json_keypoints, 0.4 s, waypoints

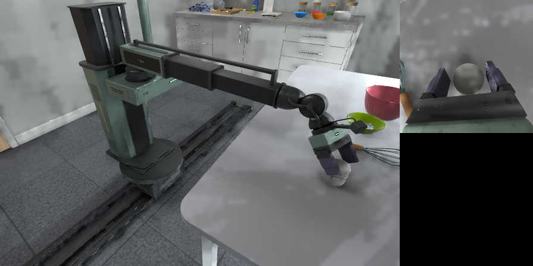R 1014 -116 61, 65 -27 -71, -38 -93 0, 75. Camera 963 -704 496, -49 65 -58, 81 59 -2
{"arm": {"points": [935.3, -83.6, 146.5, 1031.7, -71.8, 61.4, 995.7, -159.6, 61.4]}}

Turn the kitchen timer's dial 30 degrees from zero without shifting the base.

{"arm": {"points": [920.1, -78.3, 146.4, 1020.1, -57.8, 61.4, 976.9, -163.2, 61.4]}}
